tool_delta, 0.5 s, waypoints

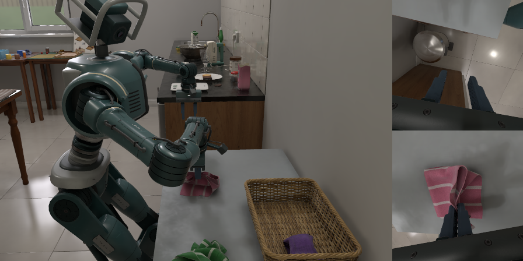R 0 569 1068, 1 95 31, 0 31 -95, 4. L -38 504 1498, 0 100 0, -100 0 -1, 40. Base. Camera 1395, 0 36 93, 100 1 0

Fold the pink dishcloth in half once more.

R488528535517500500496 L501499499500499500500 B500500500
